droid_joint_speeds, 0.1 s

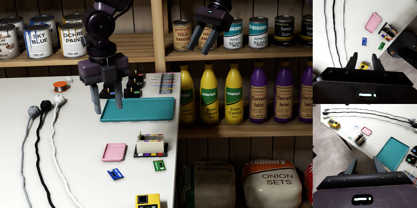R joints 109 0 -129 103 -11 -4 -67, 411 187 236, 12 63 -77, 98 -19 0, 48. L joints -42 135 -20 90 -19 32 -81, 411 559 198, 0 -1 -100, -42 -91 1, 44. Torso joints 852. Camera -422 1309 704, 61 -68 -42, -76 -65 -6

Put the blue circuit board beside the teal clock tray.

[-0.02, -0.01, 0.00, -0.01, 0.00, -0.01, -0.01, 0.56, -0.02, -0.02, 0.01, -0.01, -0.01, -0.01, -0.01, 0.60, -0.085]
